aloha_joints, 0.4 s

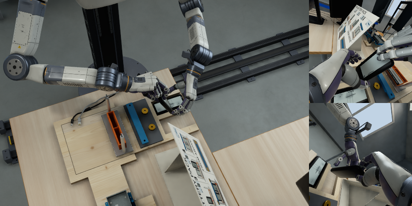R joints 44 33 -63 104 -112 27 140, 536 46 192, 46 41 -78, 1 88 47, 11, tips 15 34 124, 24 59 125, 7 60 125, -10 43 56, -22 42 51. L joints 9 25 -17 102 59 -47 30, 539 93 125, 0 -81 -59, -100 0 0, 75, tips 15 -2 125, 21 -92 125, 4 -92 125, -13 -92 122, -28 -93 107. Torso joints 732. Camera 1143 -249 1340, -45 20 -87, 37 93 2
[0.151, 0.439, -0.298, 1.781, 1.034, -0.825, 0.531, 0.78, 0.015, -0.002, 0.125, 0.021, -0.092, 0.125, 0.004, -0.092, 0.125, -0.013, -0.092, 0.122, -0.028, -0.093, 0.107, 0.773, 0.581, -1.100, 1.816, -1.962, 0.477, 2.441, 0.11, 0.015, 0.034, 0.124, 0.024, 0.059, 0.125, 0.007, 0.060, 0.125, -0.010, 0.043, 0.056, -0.022, 0.042, 0.051, 0.732]

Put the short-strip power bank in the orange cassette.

[0.151, 0.439, -0.298, 1.782, 1.034, -0.824, 0.531, 0.85, 0.015, 0.001, 0.125, 0.021, -0.095, 0.125, 0.004, -0.095, 0.125, -0.013, -0.095, 0.122, -0.028, -0.096, 0.106, 0.806, 0.671, -1.119, 1.839, -1.827, 0.467, 2.349, 0.00, 0.016, 0.047, 0.119, 0.022, 0.053, 0.122, 0.006, 0.052, 0.122, -0.011, 0.044, 0.055, -0.022, 0.042, 0.050, 0.732]
